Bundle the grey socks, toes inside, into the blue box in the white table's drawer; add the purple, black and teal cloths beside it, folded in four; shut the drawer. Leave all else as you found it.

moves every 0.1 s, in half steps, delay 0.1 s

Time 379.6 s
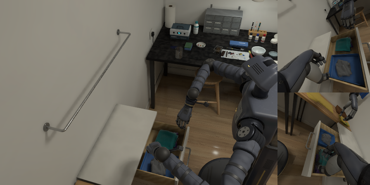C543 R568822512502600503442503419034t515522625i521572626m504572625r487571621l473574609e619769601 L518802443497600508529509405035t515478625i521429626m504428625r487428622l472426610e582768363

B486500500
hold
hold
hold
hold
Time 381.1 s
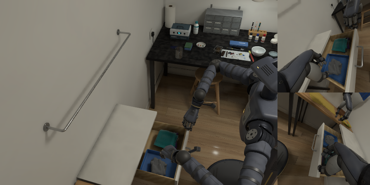C543 R572823511502600503442503419034t515522625i521572626m504572625r487571621l473574609e623769600 L534809443494599510551512415021t515471624i521436625m504434625r487437622l472434610e597759353

L555536512506472504500t500496500i500505500m500505500r500504500l500504500
L555538512506472504500t500496500m500505500
L555540512506472506500t500496500i500504500m500505500r500503500l500503500
L553542514507472508500i500501500m500501500
L551546516507472509500t501488496i499507498m500503499r500506500l500506500
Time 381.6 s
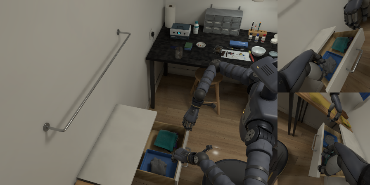C543 R572823511502600503442503419034t515522625i521572626m504572625r487571621l473574609e623769600 L549819447487598513570518431008t515465624i521443625m504442625r487442622l472440610e601756351

L542548519509472509500t500498500i500503500m500503500r500503500l500504500
L532550522509472511500t499498501i500504500m500505500r500505500l500505499
L524556520509476513500i500503501m500504501
L522560520509480515500t500497500i500503500m500504500
L517560517507482513500t501494498i500503499m500502499
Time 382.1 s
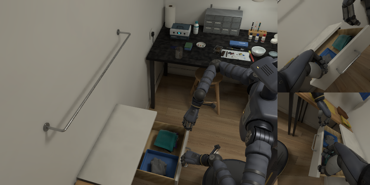C543 R572823511502600503442503419034t515522625i521572626m504572625r487571621l473574609e623769600 L558833452473595516582531452000t515460625i521448626m504447626r487448622l472447609e602776355

L513556515505484512500t502480492i499510495m501505497
L507544511505488510500t503474488i499514494m501507497
L505530510503492508500t502484494i499510497m500504499e511538515
L502516504t501496499i499505499m500501500
L500506502500500502500t500501500i499502499m500499500
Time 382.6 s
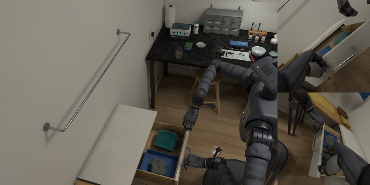C543 R572823511502600503442503419034t515522625i521572626m504572625r487571621l473574609e623769600 L560845455463592516584540463000t514456623i521448626m504450625r487449622l472447609e606790360

L500500500i500503499m500501500
Lm500501500
hold
L494500502
L488500503t501497499
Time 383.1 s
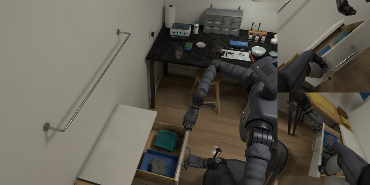C543 R572823511502600503442503419034t515522625i521572626m504572625r487571621l473574609e623769600 L560845455463591516583541463000t514458624i522449626m504450625r487449622l472447609e606790360

L482500505502498502500
L477500508502498504500
L475500510502498504500
L473500508502498504500
L467502511r500499500
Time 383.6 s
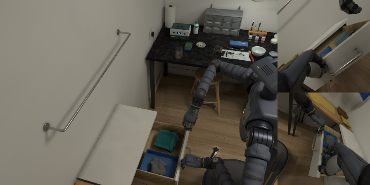C543 R573822511502600503442503419034t515522625i521572626m504572625r487571621l473574609e623769600 L555845457460590518583544465000t515459624i522449626m504454623r487450621l472447609e605793362

L463502511500500504500
L463502511500500504500
L465502509502500504500
L467502509
L467502511500500504500
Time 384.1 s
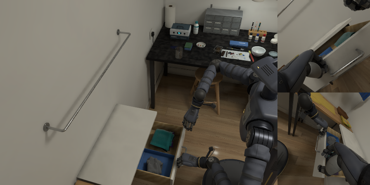C543 R573823511502600503442503419034t515522625i521572626m504572625r487571621l473574609e623769600 L548845459457588519582547466000t515459624i522449626m504454623r488451621l472447609e604795365

L465502511500500504500
L465500511502500504500i499503499
L465500511502500504500
L465500511500500504500e485506513
L465500511500500504500e483506513
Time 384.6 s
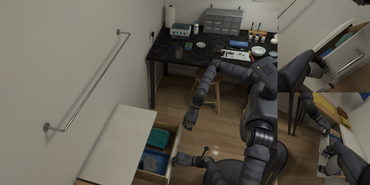C543 R573823511502600503442503419034t515522625i521572626m504572625r487571621l473574609e623769600 L541846462454586520580550467000t515459624i521449626m504454623r488451621l472447609e602798368

L465500511502500504500m499495502
L465500511502500504500
L465500509500500504500
L465500509500500504500
L463500509502500504500
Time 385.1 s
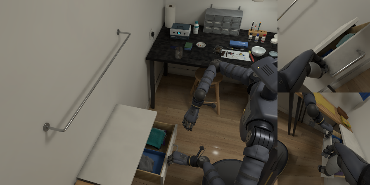C543 R573823511502600503442503419034t515522625i521572626m504572625r487571621l473574609e623769600 L533846464450584521578554468000t515459624i521449626m504454623r488451621l472447609e600801371

L463498509502500504500
L465498509500498504500
L465498509500498504500
L465498509502500504500i500502499
L465498509502500504500
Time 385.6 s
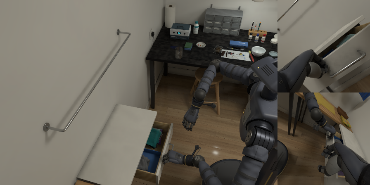C543 R573823511502600503442503419034t515522625i521572626m504572625r487571621l473574609e623769600 L526846467447582521576557470000t515459624i521449626m504455623r488451621l472447609e598804375

L465498509502500504500
L463498509500500504500e483502515
L463498509500500504500e483502515
L465498509502500506500e485504515
L465498509t501496498e487506515
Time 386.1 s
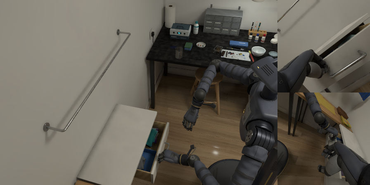C543 R573823511502600503442503419034t515522625i521572626m504572625r487571621l473574609e623769600 L519846469444580522574560471000t515459624i521449625m504455623r488451621l472447609e595805379

L465498509500500504500e487506517
L465496509500498504500
L463496509502498504500
L463498509502500504500
L464498507500500506500
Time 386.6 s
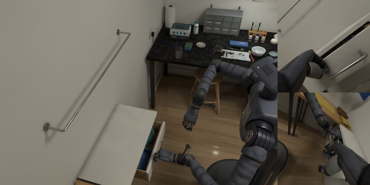C543 R573823511502600503442503419034t515522625i521572626m504572625r487571621l473574609e623769600 L512846471441577523572563473000t515460623i521449625m504455623r488451621l472447609e593808383

L464496507500500506500
L466496507
L468496507502500504500
L474496504
L478496504i500503499
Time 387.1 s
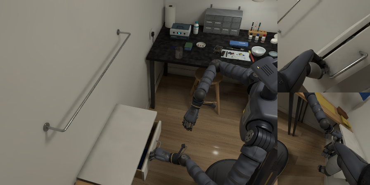C543 R573823511502600503442503419034t515522625i521572626m504572625r487571621l473574609e623769600 L505846473438575524570566474000t515460623i521449625m504455623r488451621l472447609e592810387

Lt500496499
hold
hold
L490496499500500502500
L490496499500500506500
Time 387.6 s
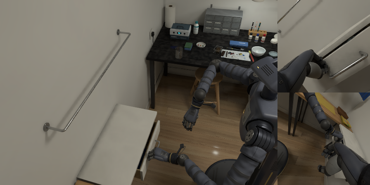C543 R573823511502600503442503419034t515522625i521572626m504572625r487571621l473574609e623769600 L504846474437574524569567474000t515460624i522450625m504456623r488452621l472447609e591810388

L488496499503500508500t501496499
L488496499503500508500
L486498501503500508500
L484498501503500508500
L484496501501500508500e495502508
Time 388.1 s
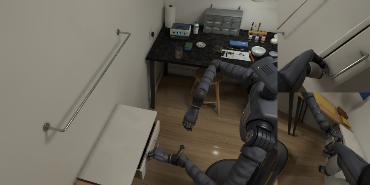C543 R573823511502600503442503419034t515522625i521572626m504572625r487571621l473574609e623769600 L503846474433570526565572475000t515460624i521450625m504456623r488451621l472447609e594812390

L484496501501498508500
L482496501503500508500
L482496501503500508500
L480496502503500508500i500501500
L480496502503500508500t500496498
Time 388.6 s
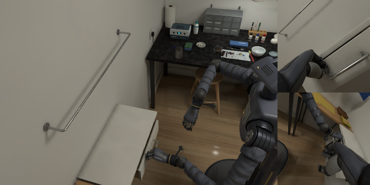C543 R573823511502600503442503419034t515522625i521572626m504572625r487571621l473574609e623769600 L500846475429565527560576477000t515461624i521451625m504455623r488451621l472447609e594814392

L480496502503500508500i499500500
L480496502502498506500i500499500
L480496502500498506500
L478496502
L478496502t501496498
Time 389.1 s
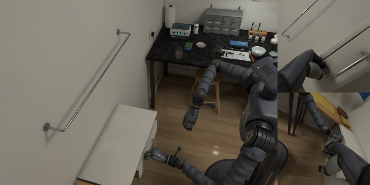C543 R573823511502600503442503419034t515522625i521572626m504572625r487571621l473574609e623769600 L498846476426561528557579478000t515461623i521452624m504455623r488450621l472447609e593815395

L478496502502500502500
L480496502
L480496502t500496499
L480496504500500504500i500498501
L478496504
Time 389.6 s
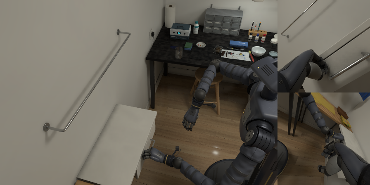C543 R573823511502600503442503419034t515522625i521572626m504572625r487571621l473574609e623769600 L494846477425559529555581479000t515462623i521453624m504455623r488450621l472447609e592815397

L478496504t500496499
L476496504t500496499
L474496504500498502500i501496501
L498504500500500500500t500496498
hold
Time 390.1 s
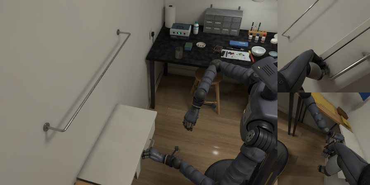C543 R573823511502600503442503419034t515522625i521572626m504572625r487571621l473574609e623769600 L495847477424559529555581479000t515461623i522451624m504454623r487450621l472447609e592816398

hold
hold
Lm500496502
hold
L498498502500500498500
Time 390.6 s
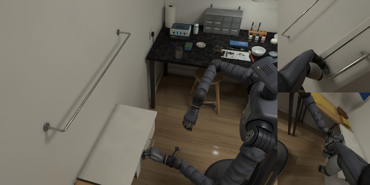C543 R573823511502600503442503419034t515522625i521572626m504572625r487571621l473574609e623769600 L495847477424559529555581479000t515461622i522451624m504454623r487449622l472447609e592816397

L506496498498500496500
L520494494498500494500
L535490487497500490500t500501500i500497500m500495501r500497500l500498501
L545488482495502488500t500507501i501492501m500492501r500493500l500494501
L547484480495500488500t500508502i500491501m500491501r500492500l501493500
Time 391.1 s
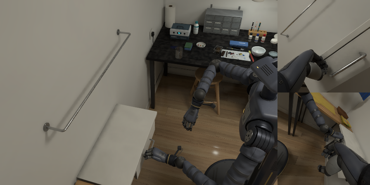C543 R572823511502600502442503419034t515522625i521572626m504572625r487571621l473574609e623769600 L501845474429564527560576477001t515462622i522446625m504447625r487446622l472444610e595814391

L545484482495500488500t500509501i499491500m500491500r500492500l501493500
L543482483495500488500t500505501l500494500e503474458
L541480483497500488500t500505500i499494500m500494500r500494500l500493500e499470458
L539478483497500488500i500496500
L539476483495500486500t500505500i500495500m500494500r500494500l500494500
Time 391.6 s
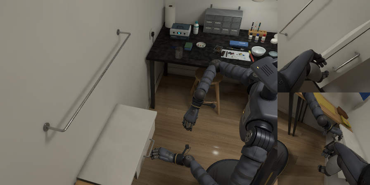C543 R572823511502600503442503419034t515522625i521572626m504572625r487571621l473574609e623769600 L514839469437574524569568474023t514473624i521435625m504435625r487435622l473433609e596808380

L541476483495500486500m500496500
L541474483495502488500t501505501i500494500m500494500r500494500l500494500
L539474483495502488500i500496500
L539474483495500488500t500506500i500494500m500494500r500493500l500494500
L539474483495500490500t500504500
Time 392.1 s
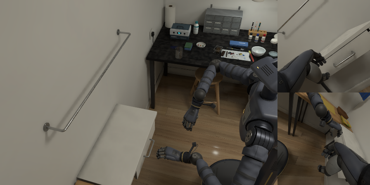C543 R572823511502600503442503419034t515522625i521572626m504572625r487571621l473574609e623769600 L524833464445581521575559471036t515479624i521428625m504428625r487427622l472425609e597799371

L535474483497500490500t500505500i500495500m500494500r500494500l500494500
L531476484497500492500t500504500i500496500
L525480486498500494500t500504500i500496500m500496500r500497500l500496500
L517486491498500494500
L512492495
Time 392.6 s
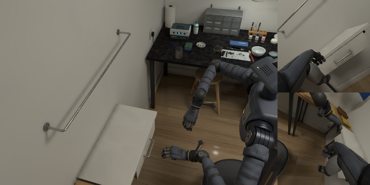C543 R572823511502600503442503419034t515522625i521572626m504572625r487571621l473574609e623769600 L532828461451585519579553470049t515485624i521421625m504421625r487421622l472418610e597793366

L506496498
hold
hold
hold
hold
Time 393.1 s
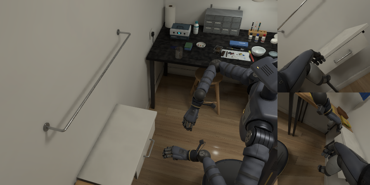C543 R572823511502600503442503419034t515522625i521572626m504572625r487571621l473574609e623769600 L533828460451585519579552469050t515485624i521421625m504421625r487421622l472418610e598792365

hold
hold
hold
hold
hold
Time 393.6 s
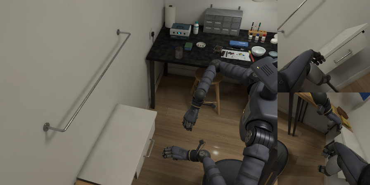C543 R572823511502600503442503419034t515522625i521572626m504572625r487571621l473574609e623769600 L533828460451585519579552469050t515485624i521421625m504421625r487421622l472418610e598792365

done
